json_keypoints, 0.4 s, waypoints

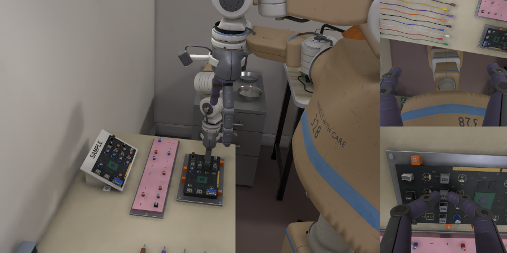R 279 -384 42, 0 0 -100, 21 98 0, 7, tips 0 -12 145, 0 12 146. L 347 9 470, 0 0 -100, 0 -100 0, 126, tips 0 75 146, 0 -74 147. Base. Camera 493 626 848, -12 -83 -54, -99 11 6
{"right": {"points": [279.5, -384.2, 161.8, 276.6, -397.3, 41.8, 282.2, -370.9, 41.8], "thumb": [0.0, -11.8, 145.5], "index": [0.0, 11.8, 146.2]}, "left": {"points": [347.2, 8.2, 590.2, 346.9, -64.5, 470.0, 346.9, 81.6, 470.4], "thumb": [0.0, 74.6, 146.0], "index": [0.0, -74.1, 146.5]}, "base": [0.0, 0.0, 0.000]}

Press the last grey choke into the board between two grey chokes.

{"right": {"points": [279.5, -384.1, 162.0, 276.6, -397.3, 42.0, 282.1, -371.1, 42.0], "thumb": [0.0, -13.3, 145.5], "index": [0.0, 12.3, 146.2]}, "left": {"points": [347.2, 8.0, 590.2, 346.7, -64.6, 470.0, 346.7, 81.5, 470.5]}}
